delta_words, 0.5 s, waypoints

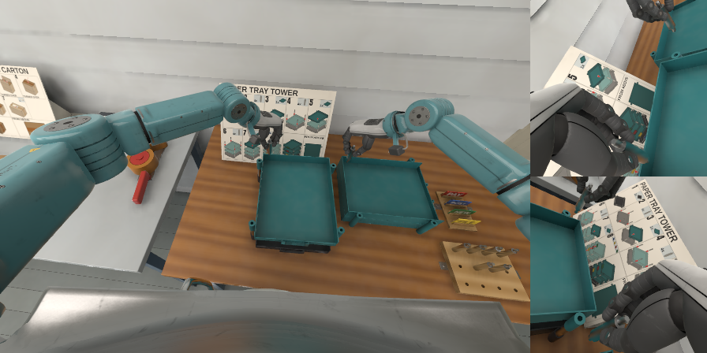R 269 498 429, 0 100 0, -67 1 74, 8, tips 15 35 124, 24 56 126, 7 59 126. L 15 499 460, 1 100 0, -76 1 -65, 8, tips 15 -34 124, 24 -57 125, 6 -55 125. Base. Camera 717, 0 83 56, 100 0 0

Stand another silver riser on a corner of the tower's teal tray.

R right 2 near 1 tipaway 0 close 8t500504499i500498500m500498500 L right 2 up 1 near 1 tipaway 0 close 8t500497499i500502499m500501500 B503529524
